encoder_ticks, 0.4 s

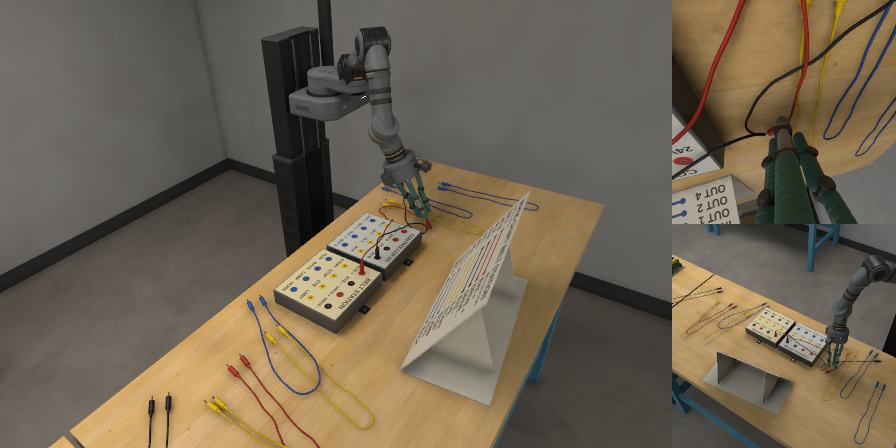R joints 10 33 55 104 -103 -28 -140, 605 -231 46, 40 16 -90, -60 79 -13, 24. Torso joints 866. Base. Camera 1148 -1335 832, -52 64 -56, 80 60 -5
2157,2424,2674,3235,875,1729,454,24,866,0,0,2048

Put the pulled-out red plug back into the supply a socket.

2138,2444,2694,3215,909,1739,419,24,866,0,0,2048
